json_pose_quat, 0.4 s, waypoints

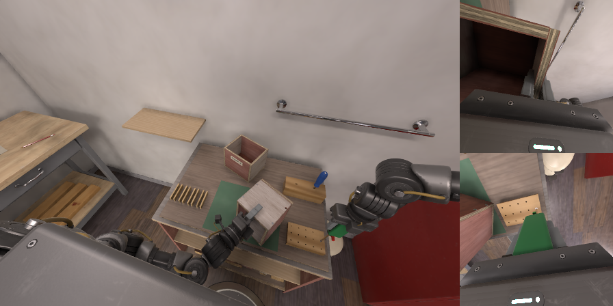R 448 -272 193, 1 0 -100, 2 -100 0, 42. L 431 9 195, 87 -49 0, 0 0 100, 11. Base. Camera 125 25 806, 66 21 -72, 30 -95 0
{"right": {"position": [0.448, -0.272, 0.193], "rotation": [0.002, -1.000, -0.008, -0.005], "gripper": 0.042}, "left": {"position": [0.431, 0.009, 0.195], "rotation": [0.610, 0.609, 0.357, 0.359], "gripper": 0.011}, "base": [0.000, 0.000, 0.000]}

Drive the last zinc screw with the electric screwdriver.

{"right": {"position": [0.447, -0.273, 0.203], "rotation": [0.003, -1.000, -0.008, -0.004], "gripper": 0.032}, "left": {"position": [0.431, 0.009, 0.194], "rotation": [0.611, 0.609, 0.355, 0.361], "gripper": 0.000}}
